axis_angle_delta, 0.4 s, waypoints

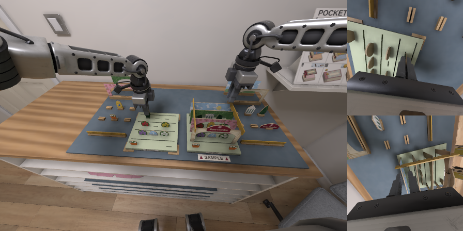R 472 -274 1016, 0 1 -100, -99 17 0, 18. L 514 77 928, 0 0 -100, 99 -17 0, 2. Base. Head -6 46. Camera 120 -8 1299, 69 -7 -72, -10 -100 0

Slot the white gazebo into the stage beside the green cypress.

right position: 2.5 -13.6 -2.6; rotation: -0.98 0.06 -0.16 0.3
left position: 0.0 0.0 0.0; gripper: 0.0
base: 0.0 0.0 0.0
